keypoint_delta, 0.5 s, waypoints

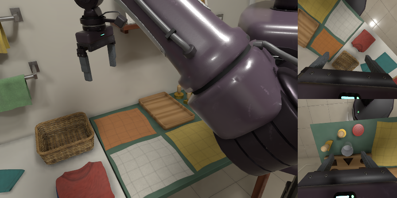R 467 510 810, 0 100 0, -88 0 -47, 82. L -156 243 602, 0 100 0, -45 0 -89, 110. Base. Camera 648, -2 51 86, 100 4 0

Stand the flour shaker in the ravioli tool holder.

R497550507497500499504501504 L500500500500500500500500500 B500500500
